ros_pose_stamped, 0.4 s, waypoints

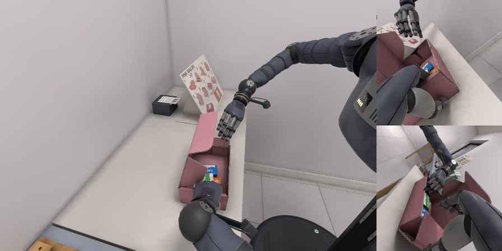R 442 -125 106, 38 38 -84, -5 92 39, 85, tips 15 -3 125, 21 96 127, 4 97 126, -12 97 122, -28 95 107. L 449 133 20, 1 -23 -97, 1 97 -23, 5, tips 16 -40 123, 21 -60 124, 5 -59 125, -12 -63 121, -28 -61 109. Base. Camera 413 461 543, 25 -79 -56, -96 -28 -4
right_pose: {position: {x: 0.4419, y: -0.1249, z: 0.1056}, orientation: {x: 0.013, y: 0.959, z: 0.202, w: 0.197}}
right_gripper: {position: 0.0846}
right_thumb: {thumb_x: 0.0155, thumb_y: -0.0034, thumb_z: 0.1247}
right_index: {index_x: 0.0206, index_y: 0.0956, index_z: 0.1271}
right_middle: {middle_x: 0.0039, middle_y: 0.0969, middle_z: 0.1256}
right_ring: {ring_x: -0.0124, ring_y: 0.0969, ring_z: 0.1215}
right_little: {little_x: -0.0278, little_y: 0.0954, little_z: 0.1068}
left_pose: {position: {x: 0.4486, y: 0.1329, z: 0.0203}, orientation: {x: 0.006, y: 0.993, z: -0.115, w: 0.007}}
left_gripper: {position: 0.0047}
left_thumb: {thumb_x: 0.0158, thumb_y: -0.0398, thumb_z: 0.1231}
left_index: {index_x: 0.0207, index_y: -0.0602, index_z: 0.1239}
left_middle: {middle_x: 0.0047, middle_y: -0.0588, middle_z: 0.1247}
left_ring: {ring_x: -0.0124, ring_y: -0.0629, ring_z: 0.1207}
left_little: {little_x: -0.0275, little_y: -0.0607, little_z: 0.1092}
base: {forward: 0.0000, left: 0.0000, turn_left: 0.000}

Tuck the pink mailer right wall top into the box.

right_pose: {position: {x: 0.4428, y: -0.1191, z: 0.0675}, orientation: {x: 0.014, y: 0.954, z: 0.234, w: 0.186}}
right_gripper: {position: 0.0836}
right_thumb: {thumb_x: 0.0154, thumb_y: -0.0026, thumb_z: 0.1250}
right_index: {index_x: 0.0206, index_y: 0.1003, index_z: 0.1252}
right_middle: {middle_x: 0.0039, middle_y: 0.0962, middle_z: 0.1256}
right_ring: {ring_x: -0.0124, ring_y: 0.0961, ring_z: 0.1216}
right_little: {little_x: -0.0284, little_y: 0.0969, little_z: 0.1062}
left_pose: {position: {x: 0.4489, y: 0.1338, z: 0.0184}, orientation: {x: 0.006, y: 0.993, z: -0.114, w: 0.006}}
left_gripper: {position: 0.0000}
left_thumb: {thumb_x: 0.0148, thumb_y: -0.0489, thumb_z: 0.1199}
left_index: {index_x: 0.0203, index_y: -0.0534, index_z: 0.1219}
left_middle: {middle_x: 0.0042, middle_y: -0.0523, middle_z: 0.1221}
left_ring: {ring_x: -0.0124, ring_y: -0.0627, ring_z: 0.1207}
left_little: {little_x: -0.0276, little_y: -0.0605, little_z: 0.1092}
